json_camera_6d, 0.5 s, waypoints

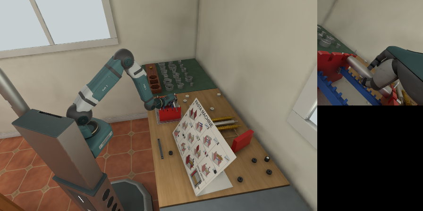R 112 -23 1249, 46 35 82, 69 -72 -9, 14, tips 15 27 124, 15 67 125, 6 45 63. Base. Camera 865, -8 -78 -62
{"arm": {"position": [0.112, -0.023, 1.249], "rotation": [-0.552, -0.608, 0.571, 0.693, -0.715, -0.092], "gripper": 0.014, "thumb": [0.015, 0.027, 0.124], "index": [0.015, 0.067, 0.125], "middle": [0.006, 0.045, 0.063]}, "base": [0.000, 0.000, 0.000]}

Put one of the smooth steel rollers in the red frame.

{"arm": {"position": [0.106, -0.057, 1.214], "rotation": [-0.552, -0.607, 0.571, 0.693, -0.715, -0.091], "gripper": 0.017, "thumb": [0.015, 0.025, 0.124], "index": [0.015, 0.068, 0.125], "middle": [0.006, 0.044, 0.067]}, "base": [0.000, 0.000, 0.000]}
